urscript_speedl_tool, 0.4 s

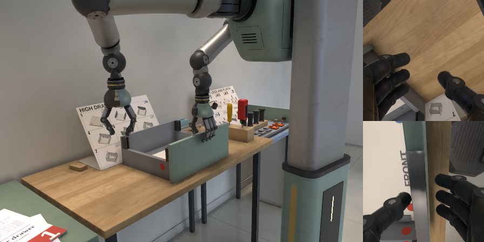R 72 375 1237, -3 100 3, 76 4 -64, 31, tips 0 -25 145, 23 24 147, 0 24 147, -23 24 147. L -225 281 1034, 0 100 1, -99 0 -12, 36, tips 0 28 145, 23 -26 146, 0 -26 146, -23 -26 146. Base. Camera 521, -1 24 97, 100 4 0

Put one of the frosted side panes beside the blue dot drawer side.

speedl(in_tool([-0.004, -0.002, -0.154, 0.00, 0.00, 0.00]), a=5) # right
rq_move(217) # right
set_thumb([0.000, 0.015, 0.001]) # right
set_index([0.000, -0.017, 0.000]) # right
set_middle([0.000, -0.016, 0.000]) # right
set_ring([0.000, -0.019, 0.000]) # right
speedl(in_tool([0.000, 0.000, 0.000, 0.00, 0.00, 0.00]), a=5) # left
rq_move(181) # left
set_thumb([0.000, 0.000, 0.000]) # left
set_index([0.000, 0.000, 0.000]) # left
set_middle([0.000, 0.000, 0.000]) # left
set_ring([0.000, 0.000, 0.000]) # left
set_base([0.000, 0.000, 0.000])
